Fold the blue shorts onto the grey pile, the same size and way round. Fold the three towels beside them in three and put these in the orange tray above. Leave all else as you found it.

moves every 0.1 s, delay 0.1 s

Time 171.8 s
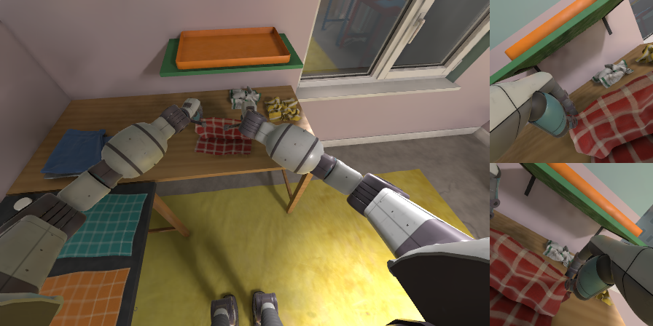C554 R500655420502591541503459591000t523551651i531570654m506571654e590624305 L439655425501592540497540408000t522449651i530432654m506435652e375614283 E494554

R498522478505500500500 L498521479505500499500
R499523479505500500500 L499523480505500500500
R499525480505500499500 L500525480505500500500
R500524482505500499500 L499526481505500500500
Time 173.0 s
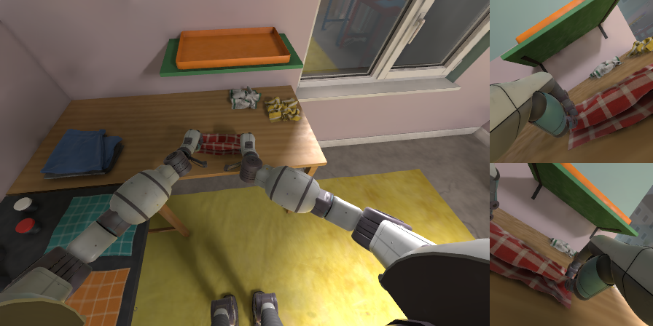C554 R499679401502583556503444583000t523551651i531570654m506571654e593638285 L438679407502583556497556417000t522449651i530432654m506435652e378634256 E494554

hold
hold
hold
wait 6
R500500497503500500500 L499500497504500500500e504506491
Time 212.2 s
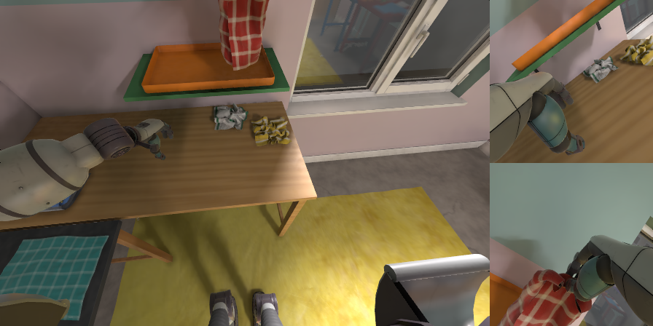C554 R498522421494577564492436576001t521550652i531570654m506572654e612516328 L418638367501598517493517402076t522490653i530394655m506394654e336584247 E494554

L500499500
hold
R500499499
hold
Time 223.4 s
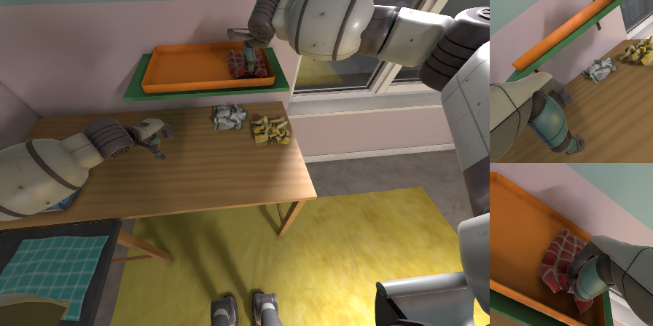C554 R502599437499600509490491599001t521549652i531569654m506572654e599540338 L418637367501598517493517402076t522490653i530394655m506394654e336584247 E494554

R499504500497500500500
hold
hold
hold
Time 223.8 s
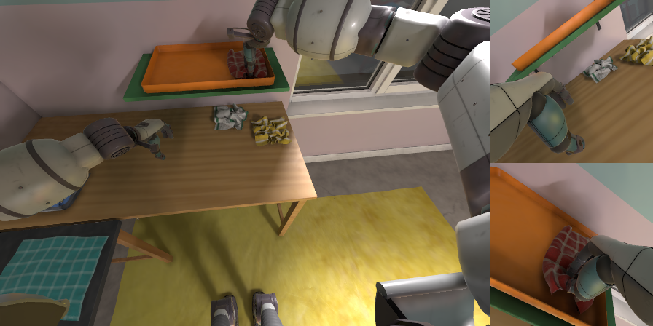C554 R502600437499600505491495599001t521549652i531569654m506572654e598540338 L418637367501598517493517402076t522490653i530394655m506394654e336584247 E494554

hold
R500502500
R500504500
R500506500
R500505501
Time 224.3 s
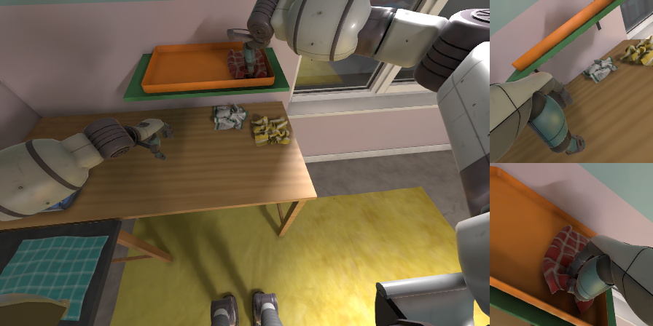C554 R502601437499600505491495599001t521549652i531569654m506572654e598541338 L418637367501598517493517402076t522490653i530394655m506394654e336584247 E494554

R500504501
R500504500
hold
R500503500
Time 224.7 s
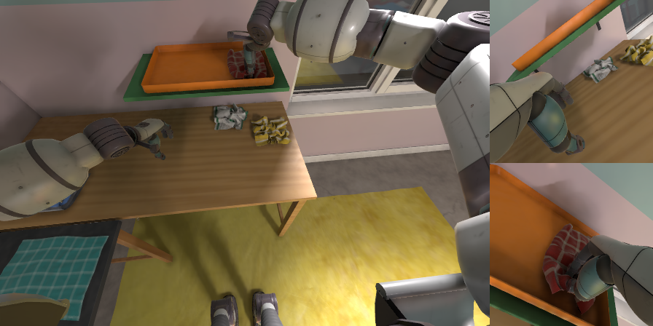C554 R502602437499600505491495599001t521549652i531570654m506572654e598541339 L418637367501598517493517402076t522490653i530394655m506394654e336584247 E494554

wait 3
Rt504525490
Rt503516494i499489496m500495498
Rt501501499i499499499m500499500
Rt501493501i499504501m500502501
Rt501493502i499504501m500503501
Rt501493502i500504501
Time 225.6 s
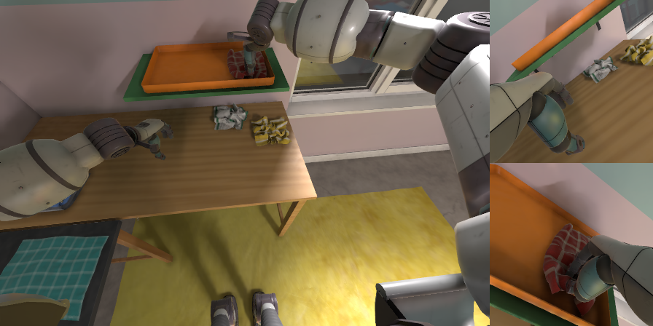C554 R502602437499600505491495599004t521547652i530571654m506571654e598542339 L418637367501598517493517402076t522490653i530394655m506394654e336584247 E494554

R500501499t500493501i500505501m500504501
R500502499t500493500i500506500m500505500
Rt500493500m500505500
Ri500504500
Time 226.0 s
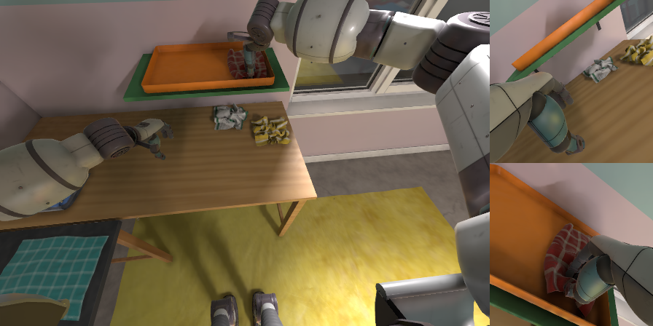C554 R502602437499600505491495599015t522540653i530576655m506576654e598542338 L418637367501598517493517402076t522490653i530394655m506394654e336584247 E494554

Rt500493501i500505500m500504501
Rm500504501
R500502499t500492501i500505500m500506501
Ri500501500
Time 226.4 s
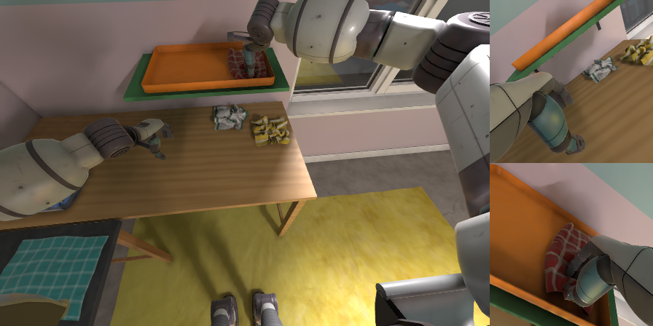C554 R502602437499600505491495599024t522536653i530582655m506580655e598542338 L418637367501598517493517402076t522490653i530394655m506394654e336584247 E494554

R500502499t500492500m500505500
R500502499t500492500i500501500m500504500
Rt500492500i500502500m500505499
Rt500492500i500503500m500505499
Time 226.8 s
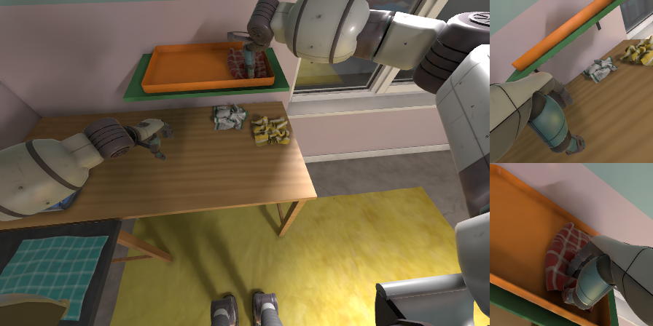C554 R502602437499600505491495599032t522531653i530583655m506585655e598542338 L418637367501598517493517402076t522490653i530394655m506394654e336584247 E494554

R501502499t500492500i500504500m500504500
Ri500504500m500501500
Rt499492500i500505500m500501500
R500502499m500501500
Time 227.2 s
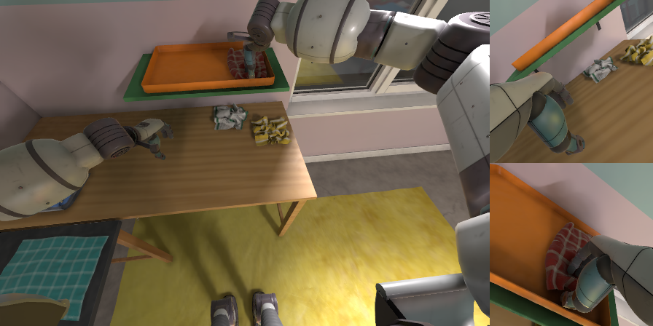C554 R502602436499600505491495599045t522524653i530588655m506591654e598542338 L418637367501598517493517402076t522490653i530394655m506394654e336584247 E494554

Rt499495501
Rt499497501
Rt500499501
Rt500500501
